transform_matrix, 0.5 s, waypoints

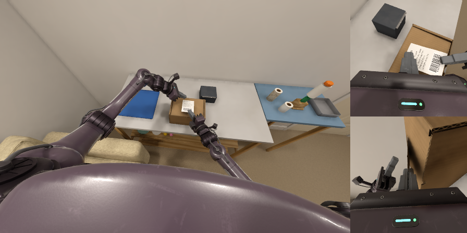R 530 -27 919, 85 50 -16, -18 0 -98, 0. L 622 18 951, 25 -70 -67, -94 -34 0, 0. Base. Camera 124 9 1515, 52 7 -85, 13 -99 0
right matrix: 0.492 -0.183 0.851 0.530 -0.865 0.005 0.501 -0.027 -0.096 -0.983 -0.156 0.919; gripper: 0.000
left matrix: 0.232 -0.939 0.252 0.622 -0.626 -0.343 -0.700 0.018 0.744 0.005 -0.668 0.951; gripper: 0.000
base: 0.000 0.000 0.000

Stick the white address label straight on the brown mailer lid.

right matrix: 0.492 -0.182 0.851 0.530 -0.865 0.004 0.501 -0.027 -0.095 -0.983 -0.156 0.919
left matrix: 0.230 -0.940 0.252 0.622 -0.626 -0.342 -0.701 -0.011 0.745 0.004 -0.667 0.909; gripper: 0.001
base: -0.001 0.000 0.001
